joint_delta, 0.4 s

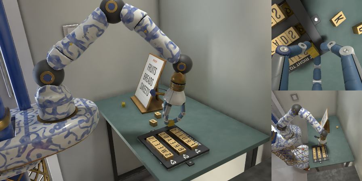R joints 12 46 -21 94 24 57 -74, 477 -182 64, -14 18 -97, 87 49 -3, 28, tips 0 -23 146, 15 9 145, -21 13 147. Torso joints 530. Base. Camera 7 -851 523, 40 84 -36, 88 -46 -8

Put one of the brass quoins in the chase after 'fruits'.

R499505499505505485507485t500505498i500500500m505493498 B500500500
